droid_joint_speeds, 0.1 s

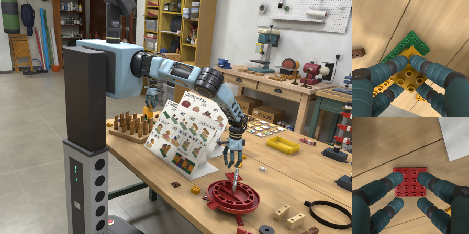R joints 80 92 -120 91 90 -50 -55, 318 -546 858, 0 0 -100, 60 80 0, 16, tips 19 -16 131, 19 16 131, -19 16 131, -19 -17 131. L joints 68 28 -83 56 76 -77 45, 582 220 904, 0 0 -100, -96 -27 0, 0, tips 19 6 130, 19 -10 130, -19 -15 130, -19 15 128. Torso joints 802. Base. Camera -847 -1072 1501, 75 57 -33, 62 -78 7

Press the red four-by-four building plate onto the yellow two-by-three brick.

[-0.26, -0.37, -0.16, -0.39, 0.28, 0.40, -0.11, 0.85, 0.000, 0.000, 0.000, 0.000, 0.000, 0.000, 0.000, 0.000, 0.000, 0.000, 0.000, 0.000, -0.03, 0.09, -0.01, 0.16, -0.01, 0.01, -0.21, 1.00, 0.000, 0.000, 0.000, 0.000, 0.000, 0.000, 0.000, 0.000, 0.000, 0.000, 0.000, 0.000, 0.000, 0.000, 0.000, 0.00]
